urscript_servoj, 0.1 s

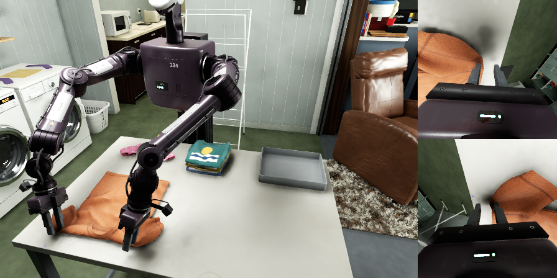R joints 90 12 -124 44 -40 24 36, 720 -123 830, 28 26 -92, -93 -15 -33, 30. L joints 96 21 -127 67 -38 7 -119, 682 138 831, 36 -15 -92, 93 15 34, 30. Torso joints 704. Base. Camera 1092 572 1513, -80 -33 -51, -37 93 -1
servoj([1.5683, 0.2180, -2.1701, 0.7632, -0.6907, 0.4197, 0.6237]) # right
rq_move(186) # right
servoj([1.6809, 0.3669, -2.2198, 1.1649, -0.6660, 0.1253, -2.0775]) # left
rq_move(186) # left
set_torso([0.704])
set_base([0.000, 0.000, 0.0000])

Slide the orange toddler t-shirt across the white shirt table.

servoj([1.5811, 0.2469, -2.1493, 0.8072, -0.6625, 0.3691, 0.6217]) # right
servoj([1.6978, 0.3741, -2.2214, 1.1858, -0.6554, 0.0840, -2.0793]) # left
set_base([0.000, 0.000, -0.0003])
